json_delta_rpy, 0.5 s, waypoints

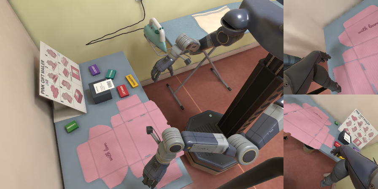R 407 -268 123, -2 0 -100, 100 -2 -2, 96, tips 15 -9 124, 21 102 125, 4 103 125, -12 103 122, -28 102 104. L 669 186 117, -21 -1 -98, -93 -31 20, 96, tips 15 9 124, 21 -102 125, 4 -103 125, -12 -103 122, -28 -102 104. Base. Camera 773 357 954, -20 -55 -81, -92 38 -3

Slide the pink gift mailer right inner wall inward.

{"right": {"position": {"x": 123.5, "y": 18.9, "z": -24.9}, "rotation": {"roll": -1.1, "pitch": 4.4, "yaw": -4.3}, "grip": 0.65, "thumb": {"thumb_x": 0.0, "thumb_y": 18.1, "thumb_z": 0.6}, "index": {"index_x": 0.0, "index_y": -14.8, "index_z": 0.4}, "middle": {"middle_x": 0.0, "middle_y": -14.3, "middle_z": 0.0}, "ring": {"ring_x": 0.0, "ring_y": -16.1, "ring_z": 0.0}, "little": {"little_x": 0.9, "little_y": -12.5, "little_z": 5.4}}, "left": {"position": {"x": 13.7, "y": -13.1, "z": -53.9}, "rotation": {"roll": 0.0, "pitch": 0.0, "yaw": -0.4}, "grip": 0.65, "thumb": {"thumb_x": 0.0, "thumb_y": -18.0, "thumb_z": 0.5}, "index": {"index_x": 0.0, "index_y": 14.8, "index_z": 0.4}, "middle": {"middle_x": 0.0, "middle_y": 14.4, "middle_z": 0.0}, "ring": {"ring_x": 0.0, "ring_y": 16.1, "ring_z": 0.0}, "little": {"little_x": 0.9, "little_y": 12.5, "little_z": 5.4}}}
